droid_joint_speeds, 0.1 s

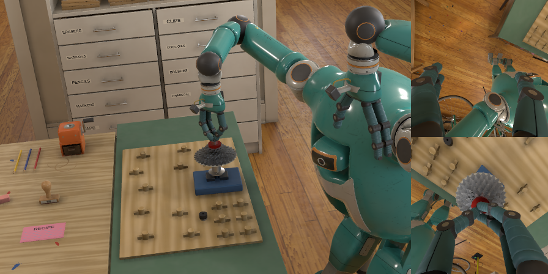R joints 75 106 -43 133 110 -87 119, 338 -327 191, 0 1 -100, 36 -93 -1, 0, tips 0 -7 145, 12 4 146, -12 2 146. L joints 29 137 28 95 -36 112 -56, 302 320 470, 0 0 -100, 0 -100 0, 126, tips 0 75 145, 12 -74 147, -12 -74 147. Torso joints 435. Base. Camera 1024 1226 1092, -34 -81 -47, -90 42 -7

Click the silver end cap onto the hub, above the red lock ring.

[0.03, -0.01, 0.03, -0.01, 0.04, -0.05, 0.01, 0.85, 0.000, -0.080, 0.002, 0.000, 0.077, 0.000, 0.000, 0.087, 0.005, 0.00, -0.01, 0.00, 0.00, 0.00, 0.00, 0.00, 0.00, 0.000, 0.000, 0.000, 0.000, 0.000, 0.000, 0.000, 0.000, 0.000, 0.000, 0.000, 0.000, 0.00]
